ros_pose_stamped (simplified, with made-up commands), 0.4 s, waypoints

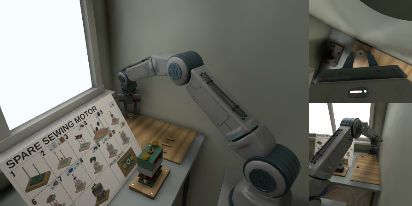R 697 -302 60, 13 -26 -96, -88 -47 0, 38. Base. Camera 173 511 626, 37 -79 -48, -90 -43 1
pose: {position: {x: 0.6970, y: -0.3021, z: 0.0601}, orientation: {x: 0.848, y: -0.509, z: 0.126, w: 0.077}}
gripper: {position: 0.0383}
base: {forward: 0.0000, left: 0.0000, turn_left: 0.000}

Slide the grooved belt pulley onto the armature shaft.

pose: {position: {x: 0.6973, y: -0.3021, z: 0.0442}, orientation: {x: 0.848, y: -0.510, z: 0.126, w: 0.077}}
